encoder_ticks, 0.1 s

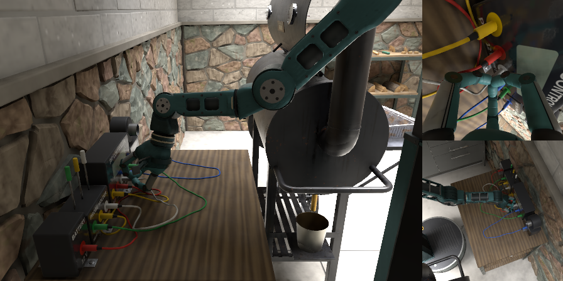R joints 21 36 49 17 -76 25, 643 -199 920, 60 -32 -73, 35 -72 60, 0, tips 0 -10 138, 4 2 135, -9 5 139. Torso joints 814. Base. Camera 493 626 1354, -8 -93 -37, -100 9 -2
2291,2452,2602,2242,1180,2332,0,0,-10,138,4,2,135,-9,5,139,814,0,0,2048

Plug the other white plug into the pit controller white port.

2293,2456,2586,2243,1189,2329,28,0,17,113,-22,-13,102,22,-13,100,813,0,0,2048
